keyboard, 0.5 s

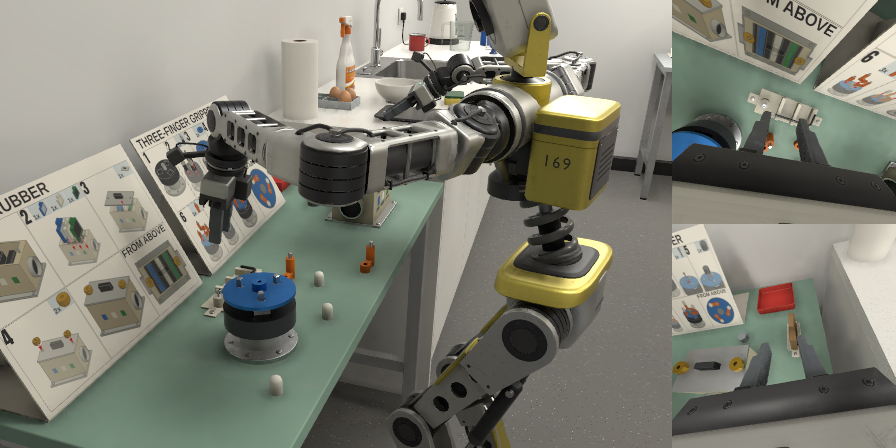R 145 398 1671, -80 58 16, 20 0 98, 37. L -201 465 1059, -16 98 11, 18 -8 98, 36. Base. Camera 603, 0 39 92, 100 -1 0

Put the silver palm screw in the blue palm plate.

L> a3 f52 s26 k4 q8 l8
